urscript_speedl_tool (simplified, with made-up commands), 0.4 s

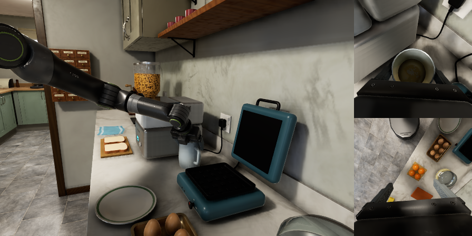R -48 -76 102, 0 100 0, 51 0 86, 110. L 64 313 812, 27 77 59, 91 0 -41, 95. Camera 405, 0 23 97, 100 -2 0

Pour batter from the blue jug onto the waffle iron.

right: speedl(in_tool([-0.003, 0.006, 0.000, 0.00, 0.00, 0.00]), a=5)
right: rq_move(0)
left: speedl(in_tool([0.073, 0.005, -0.094, -0.05, -0.05, -0.01]), a=5)
left: rq_move(58)
